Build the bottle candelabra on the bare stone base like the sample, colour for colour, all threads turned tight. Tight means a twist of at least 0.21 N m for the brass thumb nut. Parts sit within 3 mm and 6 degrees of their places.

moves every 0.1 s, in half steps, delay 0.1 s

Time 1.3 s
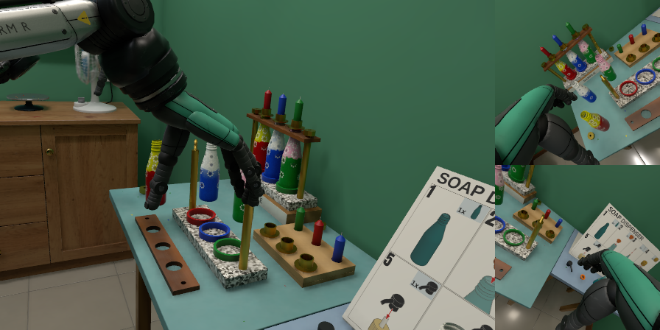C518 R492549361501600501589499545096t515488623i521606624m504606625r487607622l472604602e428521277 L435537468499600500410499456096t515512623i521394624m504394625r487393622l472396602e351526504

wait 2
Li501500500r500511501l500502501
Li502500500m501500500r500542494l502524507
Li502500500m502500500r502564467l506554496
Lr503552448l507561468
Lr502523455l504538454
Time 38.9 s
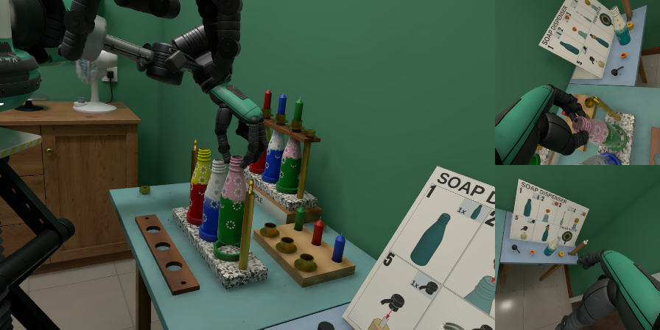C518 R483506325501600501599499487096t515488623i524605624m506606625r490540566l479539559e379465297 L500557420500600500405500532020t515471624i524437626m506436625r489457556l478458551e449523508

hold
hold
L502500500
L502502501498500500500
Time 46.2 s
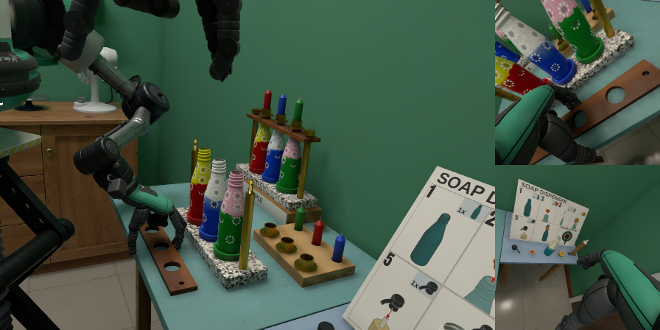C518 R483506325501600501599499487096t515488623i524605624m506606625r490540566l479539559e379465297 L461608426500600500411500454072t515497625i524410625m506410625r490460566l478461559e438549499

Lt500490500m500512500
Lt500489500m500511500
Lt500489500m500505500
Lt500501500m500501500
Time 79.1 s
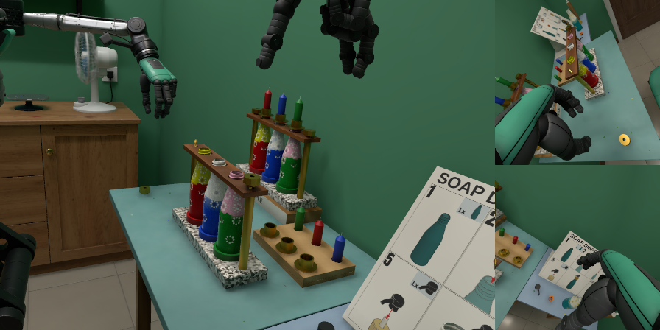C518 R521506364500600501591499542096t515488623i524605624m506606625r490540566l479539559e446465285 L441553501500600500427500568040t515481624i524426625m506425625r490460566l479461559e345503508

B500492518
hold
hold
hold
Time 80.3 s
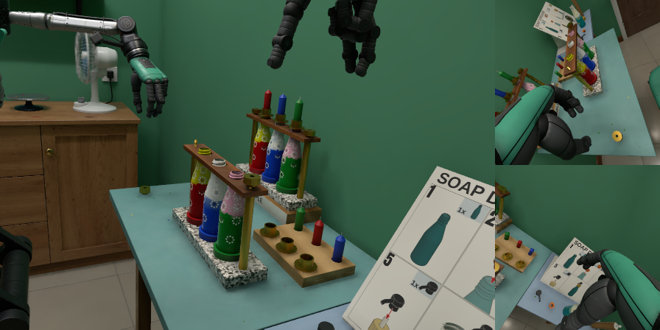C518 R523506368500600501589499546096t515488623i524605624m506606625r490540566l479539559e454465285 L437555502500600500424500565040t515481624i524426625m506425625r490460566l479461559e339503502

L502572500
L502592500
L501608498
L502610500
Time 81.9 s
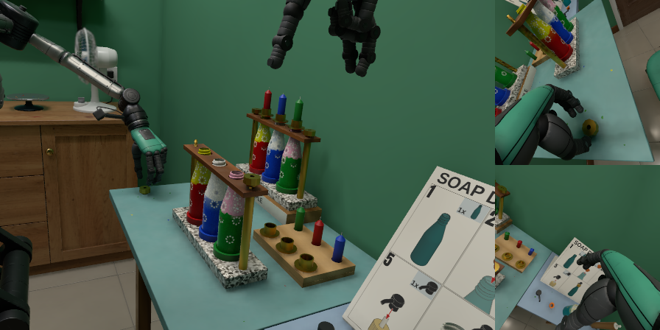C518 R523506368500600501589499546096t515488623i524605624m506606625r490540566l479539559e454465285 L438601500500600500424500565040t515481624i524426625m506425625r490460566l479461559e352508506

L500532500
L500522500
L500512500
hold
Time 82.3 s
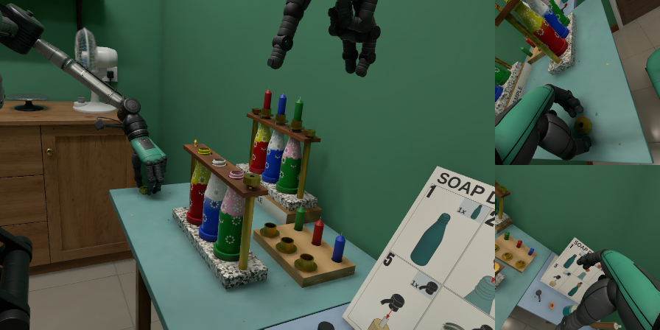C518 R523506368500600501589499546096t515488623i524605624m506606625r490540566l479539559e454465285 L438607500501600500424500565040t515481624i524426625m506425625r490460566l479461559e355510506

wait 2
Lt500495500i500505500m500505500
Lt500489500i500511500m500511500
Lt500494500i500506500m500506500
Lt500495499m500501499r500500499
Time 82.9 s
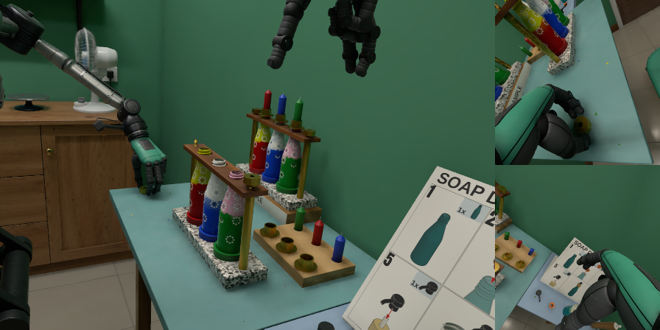C518 R523506368500600501589499546096t515488623i524605624m506606625r490540566l479539559e454465285 L438608500501600500424501565027t515474624i524433626m506432625r490460566l479461559e355510506

Lt501490498i499504499m500503499r500500497l500500498
Lt501485496i499507498m500506498l501500497
L500488500r500500497
L500470498500498500500t501487496i499510497m500506498r500500497l501499498
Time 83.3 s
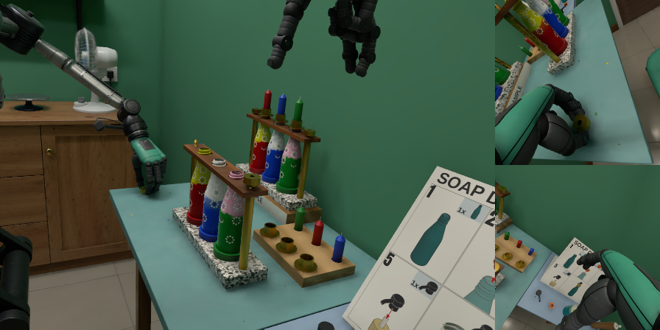C518 R523506368500600501589499546096t515488623i524605624m506606625r490540566l479539559e454465285 L438608500501600500424500565022t515471624i524433625m506434625r490460563l479461557e355510506

L503444497500494500500t501492498i499507498m500504499r500500497l501499498
L507422494500492500500r500500497l500500498
L514408488500490500500t501490498r500500497l500500498
L518406483500488500500t501488497i499508498m500505498l500500498
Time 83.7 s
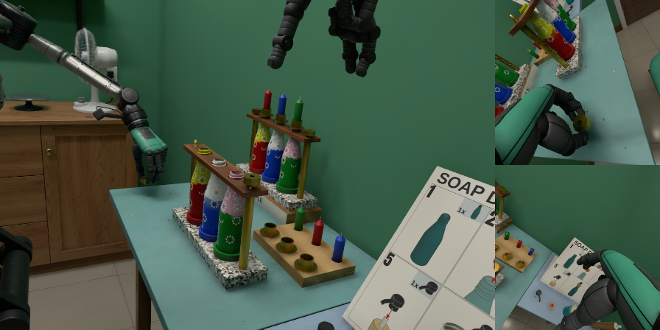C518 R523506368500600501589499546096t515488623i524605624m506606625r490540566l479539559e454465285 L439595499501600500422500562022t515471624i524434625m506435625r490460560l479460555e348507505

L526410479500488500500t501486496r500499498l500499498
L531414476498486500500r500499498l500499498
L539418468498486500500t501486496i498509498m500506498e507480504
L546418462500486500500r500499499l500499499
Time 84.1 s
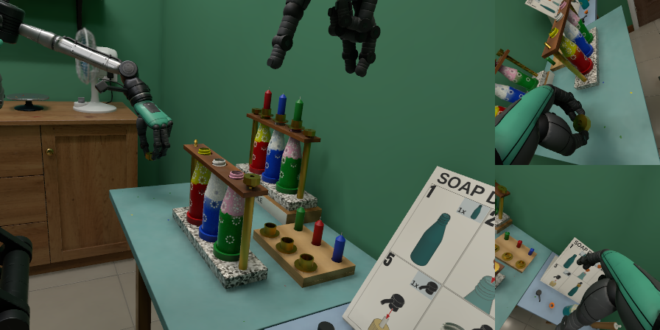C518 R523506368500600501589499546096t515488623i524605624m506606625r490540566l479539559e454465285 L444577495501600500416501554021t515471624i524434625m506435624r490459557l478459552e346504504

L555420457500486500500
L560426452498484500500
L565428447500484500500r499499499
L570432443500484500500
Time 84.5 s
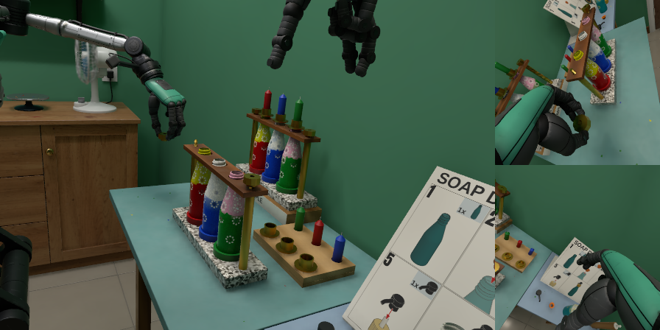C518 R523506368500600501589499546096t515488623i524605624m506606625r490540566l479539559e454465285 L456561485500600500411500545021t515471624i523434625m506435624r490459557l478458551e354499506

L570440443500484500500e570462501
L571448445500486500500e574462498
L564462449500488498500e568464493
L553486458500490498500
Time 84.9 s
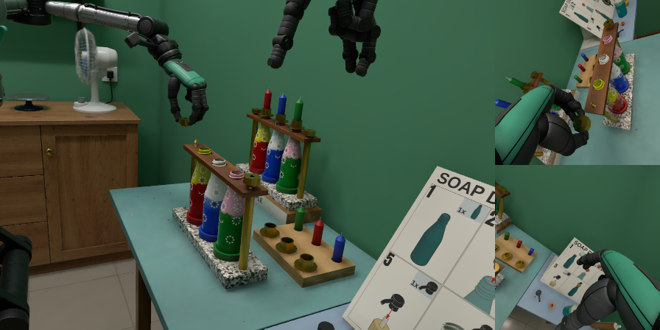C518 R523507368500600501589499546096t515488623i524605624m506606625r490540566l479539559e454465285 L471549473500600500407500536021t515471624i523434625m506435624r490458556l478458551e369491506

L538506470500494498500
L520524483500496500500
L509526494500496500500
L501514498
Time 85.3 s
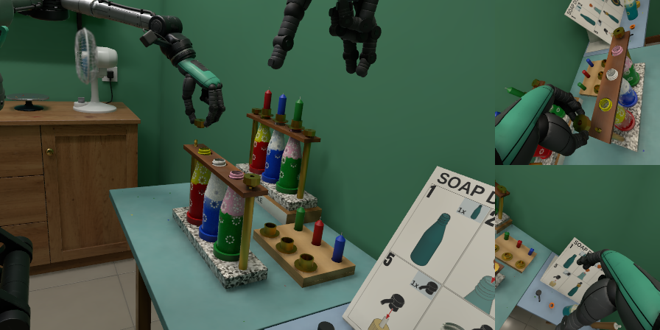C518 R524506368500600501589499546096t515488623i524605624m506606625r490540566l479539559e454466285 L478551468500600500405500532021t515471624i523434625m506435624r490458556l478458551e376490505

L500504498
hold
hold
L498500500
L496504501500500498500
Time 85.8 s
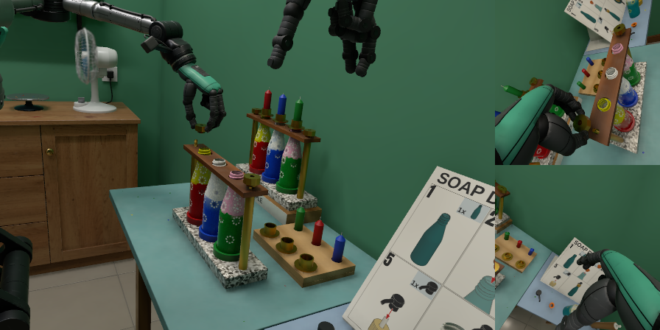C518 R523506368500600501589499546096t515488623i524605624m506606625r490540566l479539559e454466285 L478552468500600500405500531021t515471624i523434625m506435624r490458556l478458551e376491505

L494506499
L494508499
L493506498
L493506498
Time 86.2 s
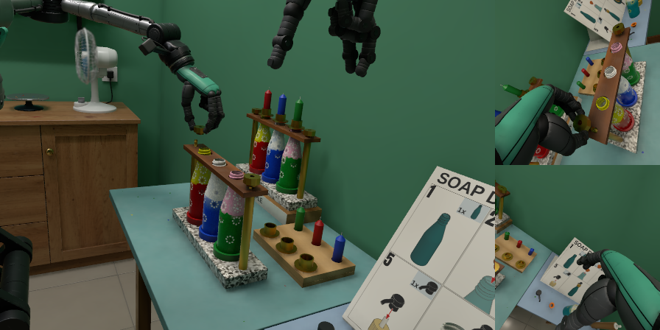C518 R523506368500600501589499546096t515488623i524605624m506606625r490540566l479539559e454466285 L477554468501600500405501531021t515471624i523434625m506435624r490458556l478458551e375491505

L492506500500500498500
L492508500
L494508499
L498508499
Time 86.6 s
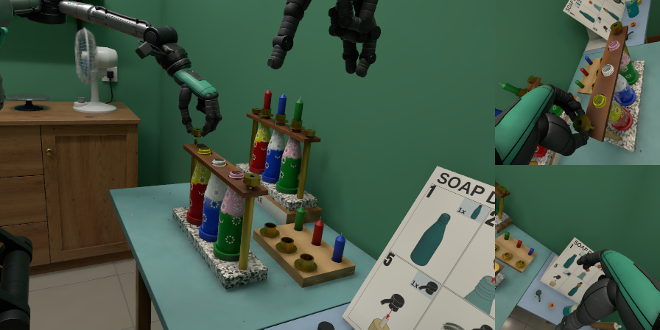C518 R523506368500600501589499546096t515488623i524605624m506606625r490540566l479539559e454466285 L475555467502600500405502531021t515471624i523434625m506435624r490458556l478458551e374492505

L500510500
L500512500
L500512500
L500512500
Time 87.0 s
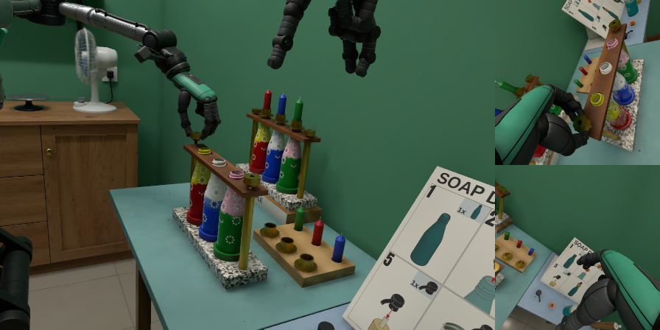C518 R523506368500600501589499546096t515488623i524605624m506606625r490540566l479539559e454466285 L475557467502600500405502531021t515471624i523434625m506435624r490458556l478458551e374493506

L500510500
L500510500
L500508500
L500498500
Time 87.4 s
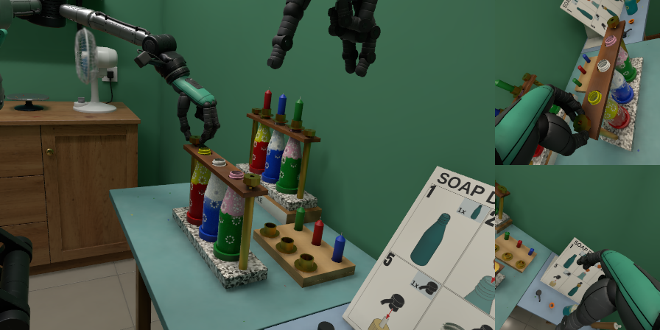C518 R523506368500600501589499546096t515488623i524605624m506606625r490540566l479539559e454466285 L475560467502600500405502531021t515471624i523434625m506436624r490458556l478458551e374494506

hold
hold
hold
hold
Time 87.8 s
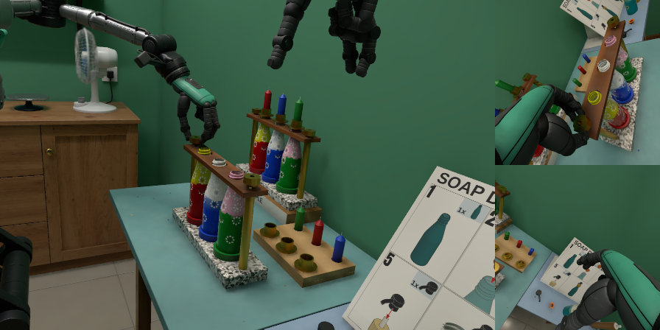C518 R523506368500600501589499546096t515488623i524605624m506606625r490540566l479539559e454466285 L475559467502600500405502531021t515471624i523434625m506436624r490458556l478458551e374494506

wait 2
R501500498
R503498489502502500500
R508498475
R511498462504504501500e490522478
R515502453507506502500e487528472
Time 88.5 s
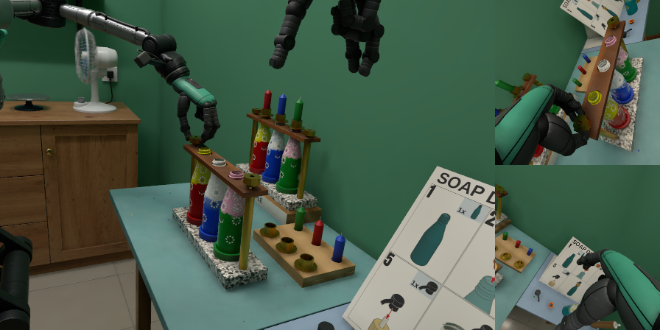C518 R525506365501600502589498545096t515488623i524605624m506606625r490540566l479539559e453469283 L475559467502600500405502531021t515471624i523434625m506436624r490458556l478458551e374494506

R516506447509506502500e488540468
R515512445509504504500e489552466
R514518447512502505500e492562467
R512528456512500505500e497568472
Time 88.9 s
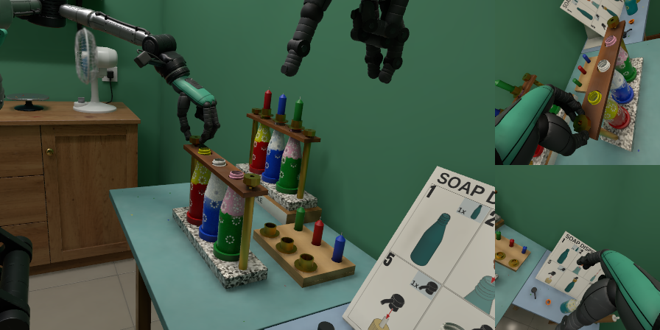C518 R528508354498600509591497542096t515488623i524605624m506606625r490540566l479539559e450479276 L475559467502600500405502531021t515471624i523434625m506436624r490458556l478458551e374494506

R509536469512494507500
R505540488512488507500e516584488
R500544510512484507500e524586498
R497544536512478505500e532582513
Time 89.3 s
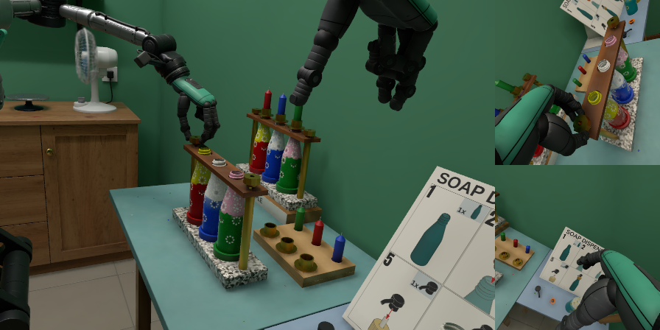C518 R529516349493598519589498546096t515488623i524605624m506606625r490540566l479539559e453497273 L475559467502600500405502531021t515471624i523434625m506436624r490458556l478458551e374494506

R492542560509472504500e543574524 L500500502
R488536577507466502500e551570539
R482522595504462499500e558558552
R475516607501458496500e560542559
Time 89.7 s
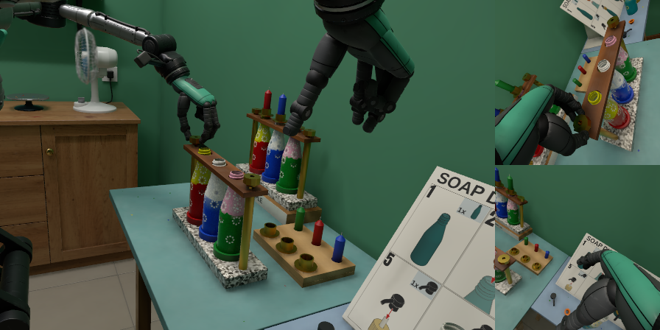C518 R527524362486596522577497564096t515488623i524605624m506606625r490540566l479539559e463511280 L475559467502600500405502531021t515471624i523434625m506436624r490458556l478458551e374493506

R468506613498456492500e562528569
R464498612495456489500e559514572
R458492607493458487500e552500570
R456488597490462486500e545490567 Lt500486496i500508498m499505498r500499500
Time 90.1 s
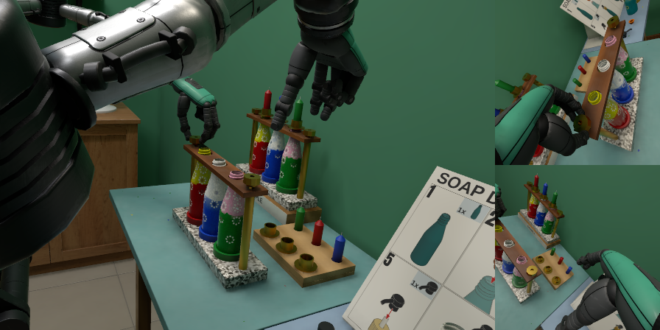C518 R520525385485598515553495585096t515488623i524605624m506606625r490540566l479539559e476515295 L475559467502600500405502531021t515471624i523434625m507436624r490458556l478458551e374494506

R459486584490464484500e538486561
R462488571490468484500e532478556
R467488558490474486500e524480548
R472490546493480487500e518482539
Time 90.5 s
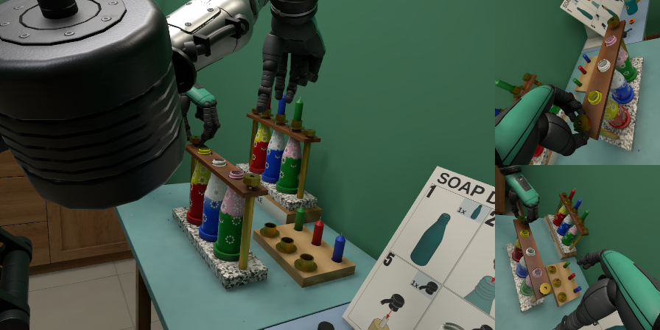C518 R512523402494600504530498595096t515488623i524605624m506606625r490540566l479539559e483511307 L475559467502600500405502531021t515471624i525434625m506436624r490457556l478458551e374494506

R480492534495484489500e510486524
R486496520496490493500e506492517
R494496508e504494507
hold
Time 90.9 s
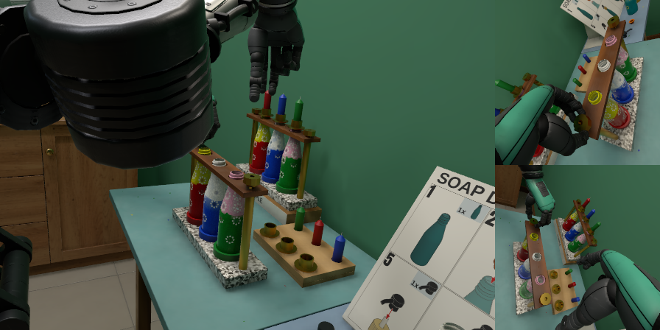C518 R509522408500600500520500598096t515488623i524605624m506606625r490540566l479539559e484509311 L475559467502600500405502531021t515471624i525434625m506436624r490457556l478458551e374493506

R500500500
hold
Ri500498501
R500510500t500506501i500491501m500494500
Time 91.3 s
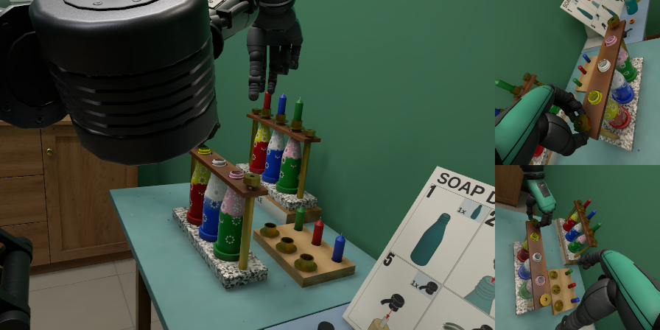C518 R509521408500600500520500598096t515488623i524605624m506606625r490540566l479539559e485508311 L475559467502600500405502531021t515471624i525434625m506436624r490457556l478458551e374494506

R500526500t500511501i500486501m500488500
R500548500t500511501i500488500m500488500
R500568500t500513500i500490499m500488500
R498580500t500513500i500489500m500488500
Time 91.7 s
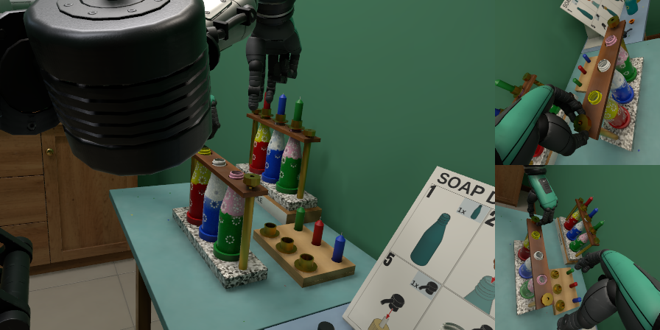C518 R509528408500600500520500598079t515499624i524591625m506595625r490540566l479539559e484512309 L475559467502600500405502531021t515471624i525434625m506436624r490457556l478458551e374494506

R498582500t500512500i500488500m500488500
R500572500500500502500t500513500i500488500m500488500
R500554500t500510500i500495500m500489500
R500532500t500503500i500496500m500495500
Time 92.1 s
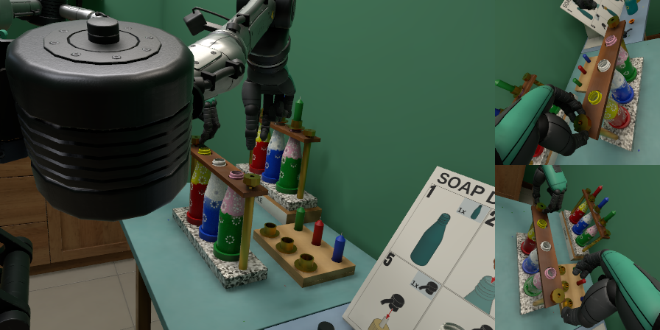C518 R508544408499600500520500598049t515514624i524577625m506580625r490540566l479539559e482517307 L475559467502600500405502531021t515471624i525434625m506436624r490457556l478458551e374494506

Rt500502500m500497500
R500502500t500501500m500498500 Lm500504499
Rt501510498i500495499m500494498r500500498l500501498
Rt500501500i500499500m500499500r500500499l500501500 Lm500503499
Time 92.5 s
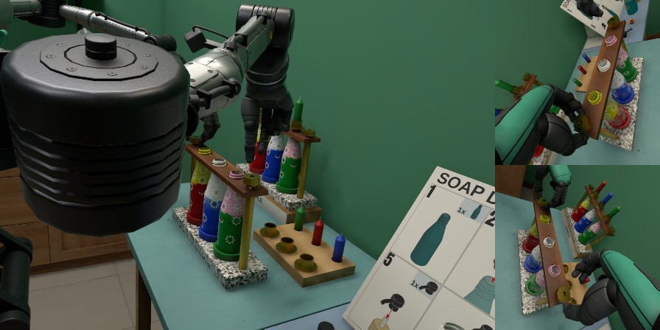C518 R508547408500600500520500598042t515518624i524574625m506574625r490540566l479539559e481518306 L475559467502600500405502531021t515471624i525434625m506436624r490457556l478458551e374494506

R500506502t500504500i500497500m500498500 L502500500500498502500t500494499i499504499m500502500
R502518501t499497501i500502501m500502501r500500501l500500501 L502500500501494504500t500501500i500499500m500500499
R504532501 L501498498500488502500m500499500
R504540501501500498500i500502500 L503496495500480502500t500501500i500498500m500498500
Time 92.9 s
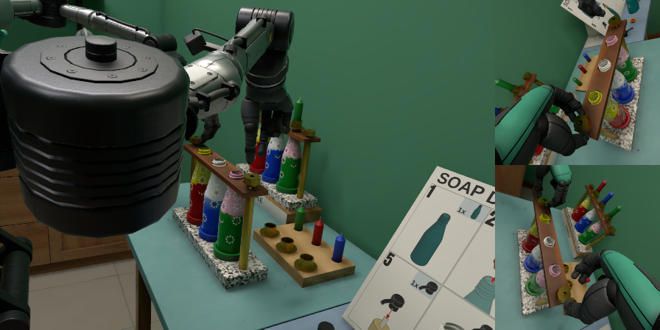C518 R509550409500600500520500598037t515521624i524572626m506573625r490540566l479540559e481519306 L475559467500600500404500528023t515473624i525433626m506436624r490457556l478458551e375493505

R502538501 L501494496500460502500t500501500i500498500m500497500e508498500
R500528500 L501494496500434500500t501502500i500496500m500496500
R500516498500476500500 L501492498500414498500t501506500i500494500m500493501r500501504l500500502
R500506498498436500500 L501494498500406498500t501507500i499495500l501502505
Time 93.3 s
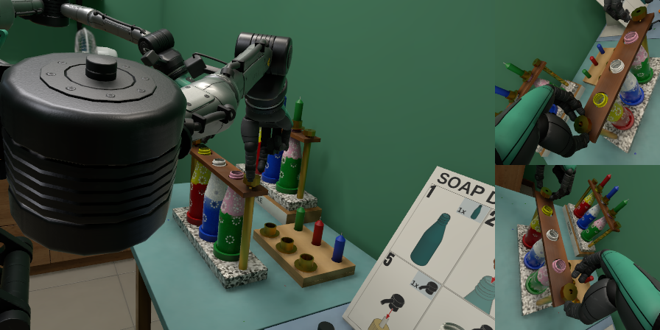C518 R509557409501600500519500598039t515520624i524574625m506573625r490540566l478540559e480521306 L475559467499600500400499493030t515476624i525430626m506432624r490457556l478458551e378493505

R502500500498406500500 L502496500500406498500t500504500m501496501r500503504l500501503
R502498501500394500500e523502568 L502498501500406500500m501498500r500501505l501502505
R502498501500392500500 L500500502500406500500r500501505
R500498500500392500500 L500498500502404500500m500499500e585490462
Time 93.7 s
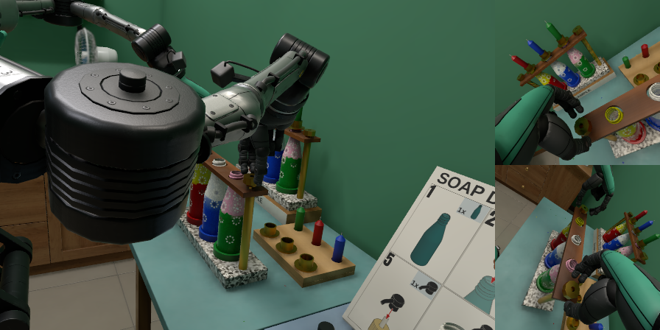C518 R509557408501600500464500593039t515520624i524574625m506573625r490540566l478540559e483522314 L476558467500600499421499439039t515481624i524426626m506427625r490460561l478460556e387492502

R500498500498392500500 L498500499502404501500r500500502l500500502e585484454
R502498500498392500500 L500498498500406502500r500500501
R502498500498392500500e507460603 L500498500500406500500r500500501e569504456
R500502500498392500500e504438592 L500500498500406500500e564492451
